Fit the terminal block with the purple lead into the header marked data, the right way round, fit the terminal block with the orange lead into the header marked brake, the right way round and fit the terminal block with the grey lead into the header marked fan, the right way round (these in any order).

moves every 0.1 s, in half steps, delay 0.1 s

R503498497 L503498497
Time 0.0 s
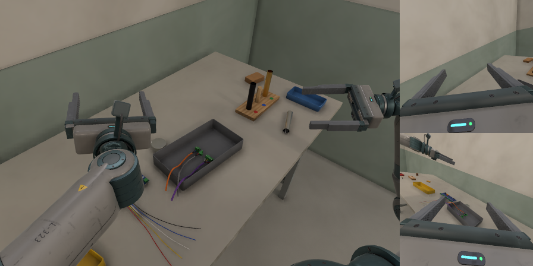C542 R581618409401513511509486599128e674681368 L455593382471512595595513527128e446581237

R503494497 L503494497
R503484497e499486501 L503484497e498488504
R501468499e499470499 L503468497e498472504
R501452499e499454499 L501450499e498454504
R503438497e498442504 L503436497e498444504
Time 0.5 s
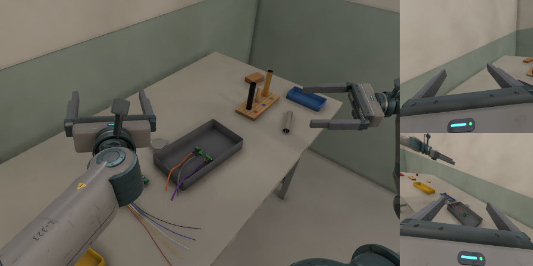C542 R581616409402513511509487599128e674680368 L455591382471512595595513527128e446580237

R503430497e498436510 L503428497e500440503
R504430499e498436510 L503430497e500442503
R503436500e500440506 L501436499e498444504
R501440499e499442501 L503440500e498446504
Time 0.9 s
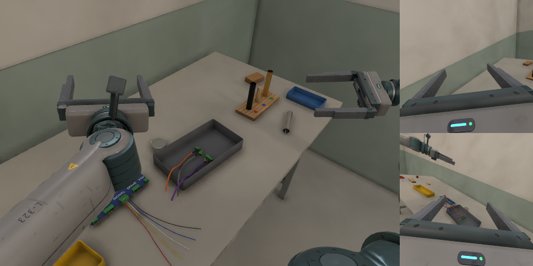C542 R581606409402513511509486599128e674670369 L455581381471512595595513527128e446571237

R501442499e499444499 L504440499e498444504
R503442497e500444497 L503442497e498444504
R503442497e500444497 L503440497e500444503
R503440497e500442500 L503438497e500444503
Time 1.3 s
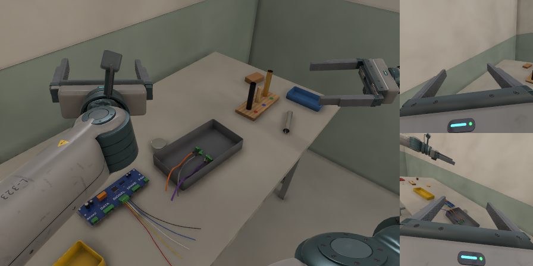C542 R581596409402513511509487599128e674661369 L455572382471512595595513527128e446562237

R503440497e500442500 L503440497e498444504
R503442497e499442499 L503442497e498444504
R503448497e499448493 L503448497e498446504
R503462497e499458490 L503460497e498456504
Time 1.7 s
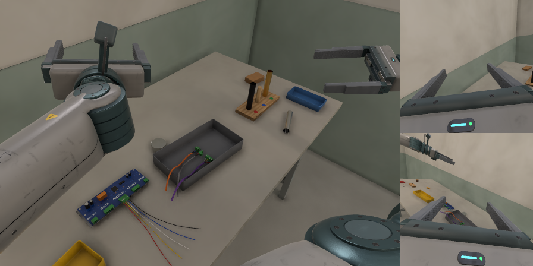C542 R581587409402513511509486599128e674652369 L455563382471512595595513527128e446552237

Le498472504
hold
R503494500 L504494499
hold
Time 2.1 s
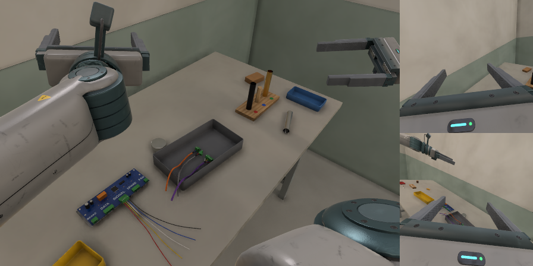C542 R581583409402513511509486599128e674647367 L455558381471512595595513527128e446547237

hold
hold
L504498499500500500460
L510512502499504501460
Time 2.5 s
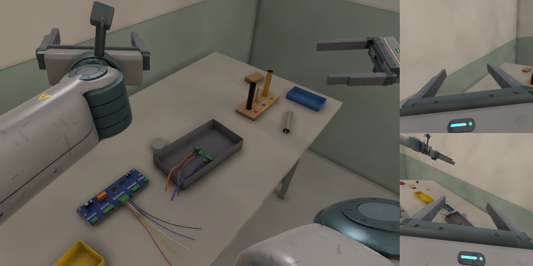C542 R581583409402513511509487599128e674646368 L455558382471512595595513527128e446546237

L519530510496510501460
L536562519490518501460
L549588528486524502460
L559608533483528502480
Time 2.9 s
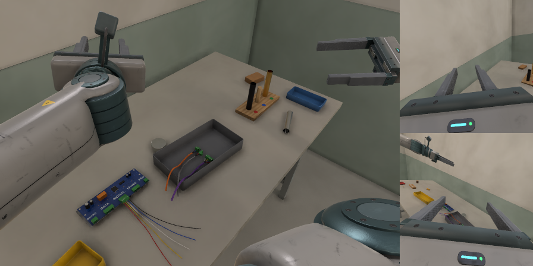C542 R581583409402513511509486599128e674646368 L458564384477515596597514521046e446547238

L564618536480532502500
L567622537480532502500
L569624535479534500500
L569624535480534502500
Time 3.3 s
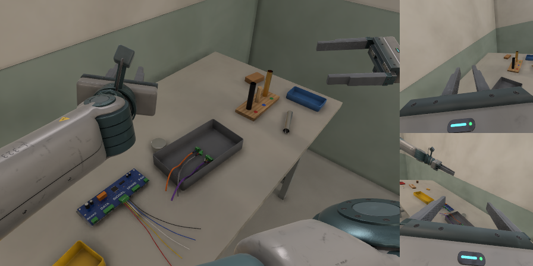C542 R581583409402513511509486599128e674646368 L467583390493524597599516503036e443551245

L569624535480534502500
L566624535480532502500
L566624535480532502500
L567622537480532499500
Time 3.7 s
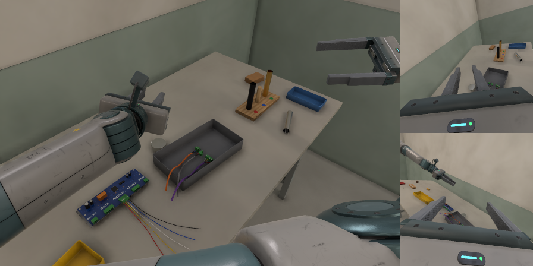C542 R581583409402513511509486599128e674646368 L478603396510535593597516484036e439559255

L567622537480534499500
L567622537482534500500e499584581
L566616535483532502500
R503498497 L555592529486526502500
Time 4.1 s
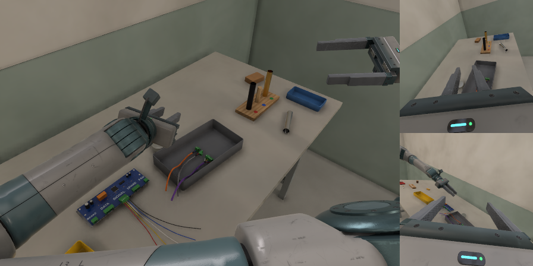C542 R581583409402513511509486599128e674646368 L487623403527544586593513465036e438573267

L541564519489518502500
L529542512491512502500e502510544
L522532507493510501500e500492540
L519528507496508501500e499476544
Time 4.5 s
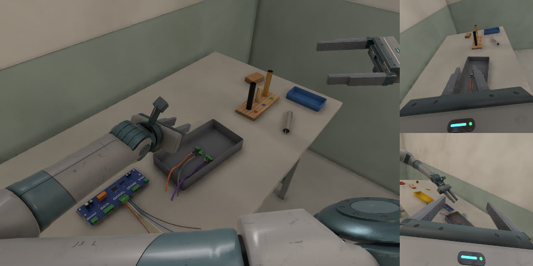C542 R581583409402513511509486599128e674646367 L494634406535550580588511455036e438579276

L518528508496508501500e497470542
L518528508496508501500e500468548
L517528507496508501500e501466550
L521534508493510501500e505458563
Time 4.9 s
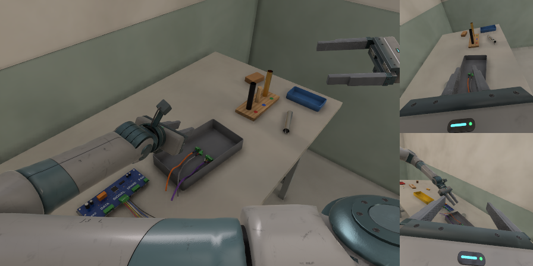C542 R581583409402513511509486599128e674646368 L496639408538551577586510450036e438575282

L525540510493510501500e507450577
L528546513493512501500e511446591
L528550513491514502500
L529558514490514501500
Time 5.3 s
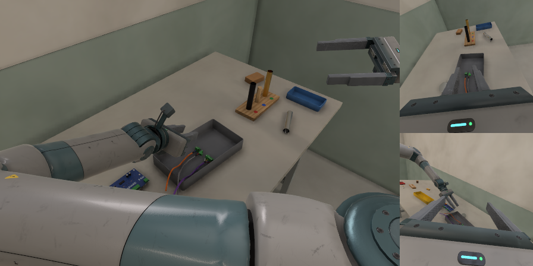C542 R581583409402513511509486599128e674646367 L500646410543554573583508445036e439568292

L537574521489518502500
L542592527486520502500
L549604531486522502500e562494654
L549608534487522503500e561524635
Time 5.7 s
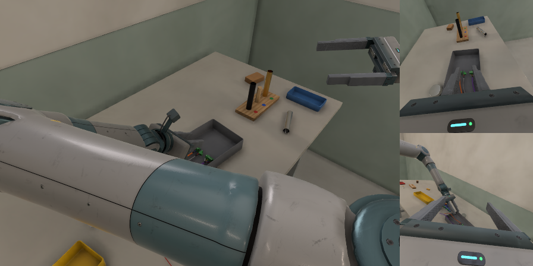C542 R581582409402513511509486599128e674646368 L505658414550558564577505437036e443561311

Re497502505 L546608531489518502500e557552610
L541600528491516502500e553562590
L533578522493510501500e543554566
L523554514496506501500e530544543
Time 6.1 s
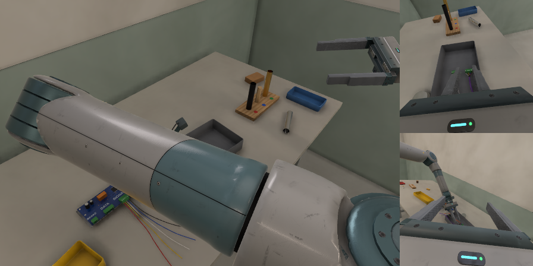C542 R581582409402513511509487599128e674647368 L512675420555562555570501429036e452567330

L514532506e517530522
Le507520507
hold
hold
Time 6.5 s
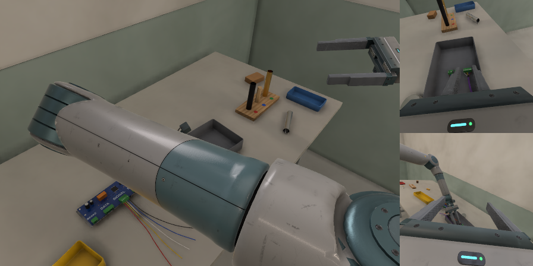C542 R581583409402513511509486599128e674646367 L514681421556563553569500427036e455572335

L501498499
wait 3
L501498499500502500500
L503496497
hold
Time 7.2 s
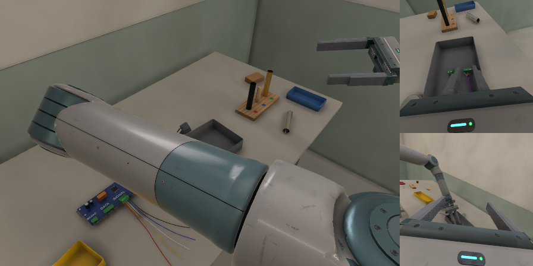C542 R581583409402513511509486599128e674646368 L514681421556563553569500427036e455573334

hold
L503496497
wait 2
L507506502
L514516506e507526505
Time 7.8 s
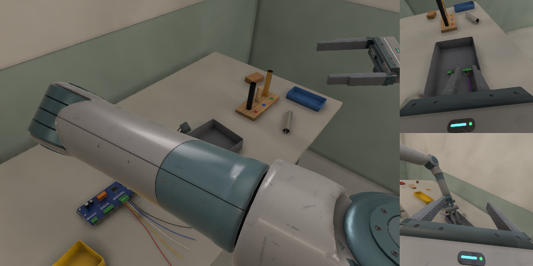C542 R581583409402513511509486599128e674646368 L514680421557563553568500427036e455572335

L518526508e511536509
L516530509500498500500e512542511
L515528508e513536512
L512524508e512532511
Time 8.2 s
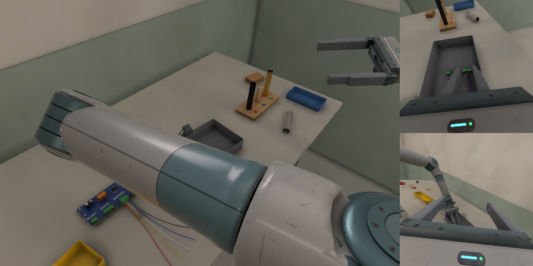C542 R581583409402513511509487599128e674647368 L516684422557563553568500427036e456576335

L510518505e511526509
L508512503e508522506
Le505514503
hold
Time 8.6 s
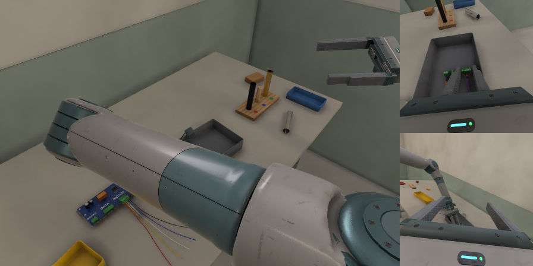C542 R581582409402513511509486599128e674646368 L517688424556563553569500427036e458581336

hold
hold
hold
L503498497500500500463
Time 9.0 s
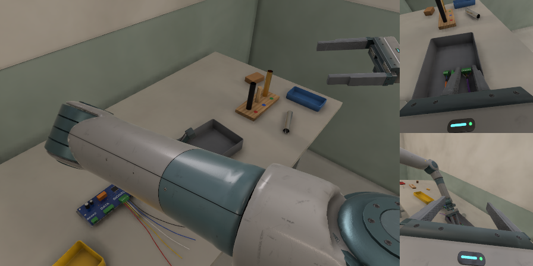C542 R581583409402513511509486599128e674646367 L517688424556563553569500427036e458581336

hold
hold
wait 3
L499480496501498501500
L496458493501494501500
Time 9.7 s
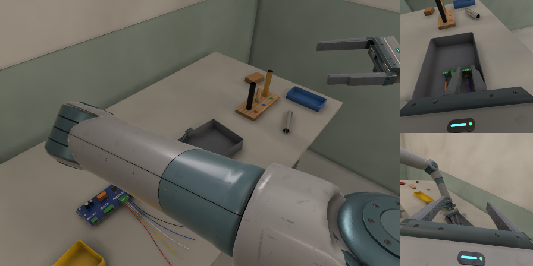C542 R581583409402513511509487599128e674646367 L518688424556563553569500427029e458582336

L492420488501488501500
L491388481500482500500
L489366478500480500500
L487356477500478500500
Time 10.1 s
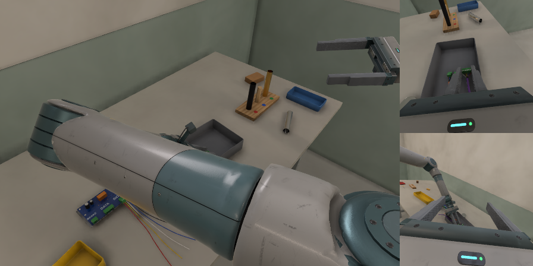C542 R581583409401513511509487599128e674646367 L516679422553563557573501431029e453576330

L485354474500478500500
L479354470500476500500
L470360460500472500500
L459368451501468499500e461458390
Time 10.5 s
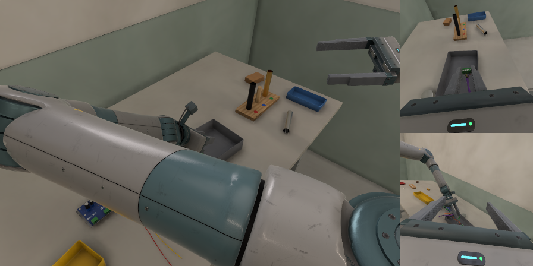C542 R581583409401513511509486599128e674646367 L513656419545563563581501441029e446562319

L441386437501462499500e457498364
L428404425501458499500e461524353
L412426413500456500500e469532348
L402448405500456500500
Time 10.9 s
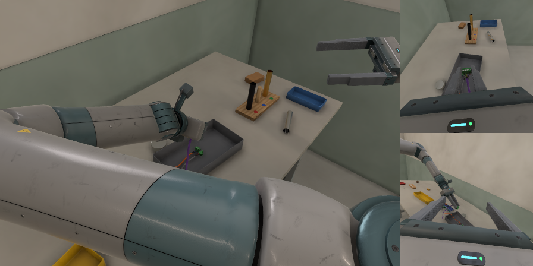C542 R581582409401513511509486599128e674646368 L505637410532563571591501458029e440558298

L395470403501454501500
L394484402503454500500
L391496401501456501500
L391502401501456501500
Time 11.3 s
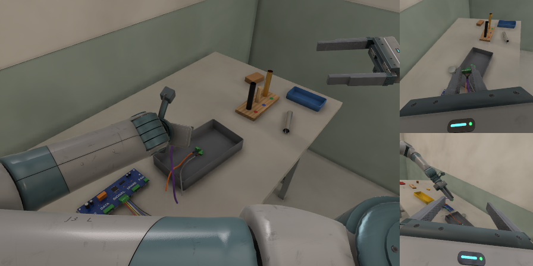C542 R581582409401513511509486599128e674646368 L489631395514562577598501482029e437564274

L390506400501456501500
L393508400501456501500
L391512401501454501500e530532383
L393520403500454500500
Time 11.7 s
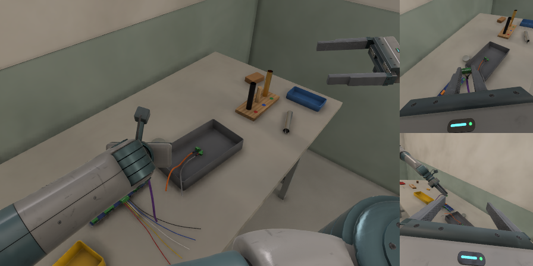C542 R581582409402513511509486599128e674646368 L472632379495562578600501506029e440569252

L399534408501452499500e529520418
L406550415501450499500e519504452
L421574429501448501500e499488499
L435596445501448501500e480480555
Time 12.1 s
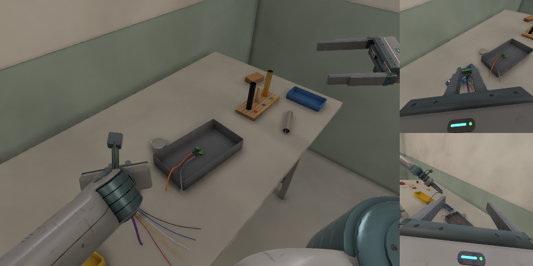C542 R581582409402513511509486599128e674646367 L455637365475561575595501531029e445573237

L457614466501452501500e463478621
L475630484501456501500
L496638501501460501500
L506642510501462501500e479548708
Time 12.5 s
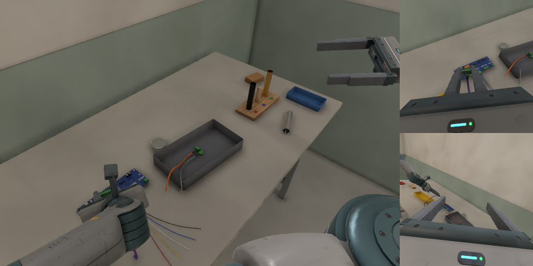C542 R581583409402513511509486599128e674646367 L446654357456561566583501555029e441569249

L510640515501464501500e498578694
L510636515501466499500e513594659
L502606520501474499500e517582610
L489568523500482500500
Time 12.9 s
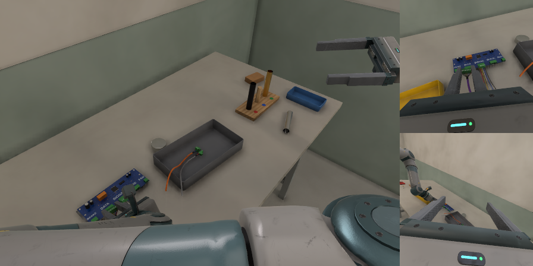C542 R581583409402513511509487599128e674647368 L446676360443560556571501571029e438578279

L482532522
L483512517
hold
hold
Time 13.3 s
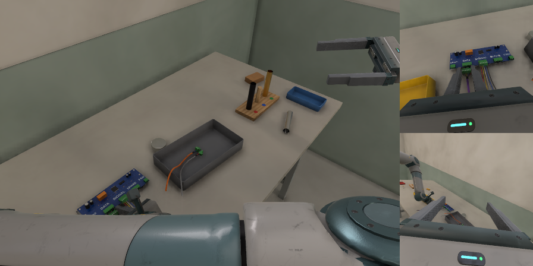C542 R581582409402513511509486599128e674646368 L443685363439560552565501576029e440585288

hold
hold
hold
L500496503501500499500
L501494507503500500500
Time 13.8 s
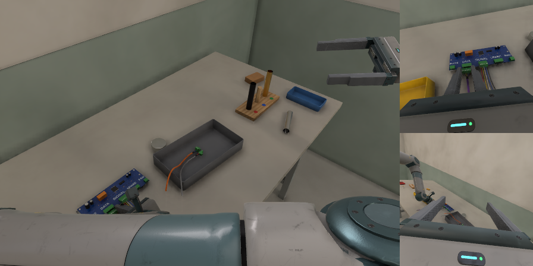C542 R581583409402513511509486599128e674647368 L443686364439560552565501576029e440585288

hold
L500494506
L498496504
L497496503
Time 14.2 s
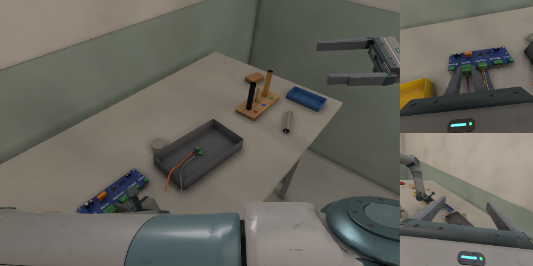C542 R581583409402513511509487599128e674647368 L443685365439560552565500576029e440585288

L496498504
L493500507
L491500508501498501500
L487502509
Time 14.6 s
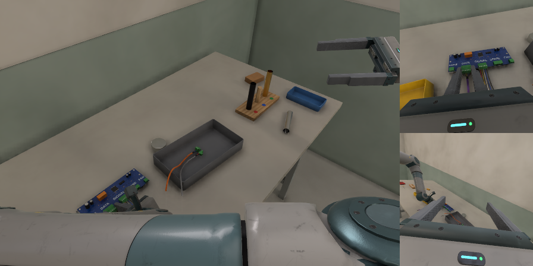C542 R581582409402513511509486599128e674646368 L442685366439560552565500576029e440585288

L484502512
L484502512503500503500
L484502512
hold
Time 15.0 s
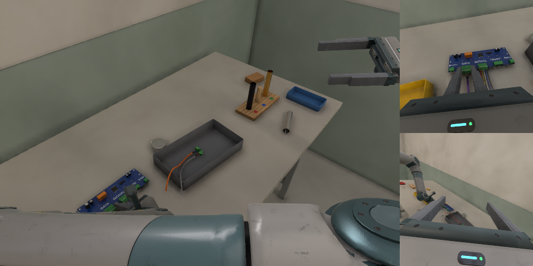C542 R582582409401513511509486599128e674646368 L442685366439560552565500576029e440585288

hold
L479504516
L475506520
L470508524504500504500
L467510526
